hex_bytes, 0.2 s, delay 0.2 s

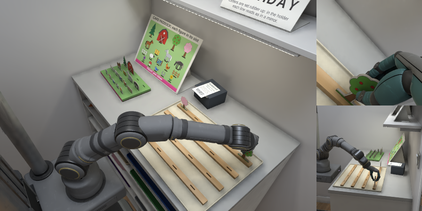R 320 700 504, 7 100 5, 81 -8 59, 8, tips 13 29 105, 18 51 105, 4 50 105. Base. Camera 769, -1 68 73, 100 1 0

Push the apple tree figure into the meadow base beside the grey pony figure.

800800800800800800FF58008128008007D68018017EF800800800800
